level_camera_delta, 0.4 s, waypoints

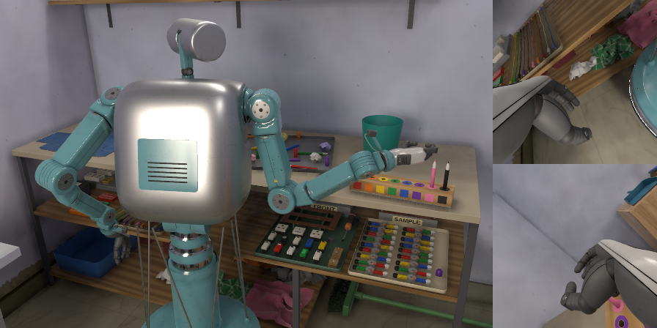R 525 505 1342, 61 -5 79, 79 -1 -62, 12, tips 17 28 106, 18 66 108, 6 44 74. L -513 978 1488, -5 97 -25, -19 -26 -95, 46, tips 15 -16 124, 21 -77 125, 4 -77 125. Base. Camera 1456, -1 38 93, 100 4 0

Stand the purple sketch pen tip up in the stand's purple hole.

R500500500500500500500t500500500i500500500m500500500 L500500500500500500501t500500500i500500500m500500500 B501513492
